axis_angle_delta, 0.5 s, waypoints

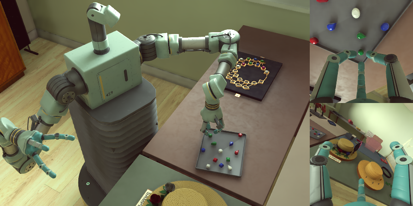R 314 -384 293, 90 43 -7, 43 -90 5, 142, tips 0 -82 147, 71 41 147, -71 41 147. L 430 252 46, 0 0 -100, 9 -100 0, 28, tips 0 22 146, 19 -11 146, -19 -11 146. Base. Camera 1154 -557 1222, -60 43 -68, 62 78 -6

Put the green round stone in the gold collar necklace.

right position: 0.0 0.0 0.0; rotation: -0.41 -0.91 -0.02 0.1
left position: -0.1 0.2 -2.9; rotation: -0.69 0.72 0.07 0.5; gripper: 2.8; thumb: 0.0 0.1 0.0; index: 0.1 0.0 0.1; middle: 0.0 0.0 0.1
base: 0.0 0.0 0.0
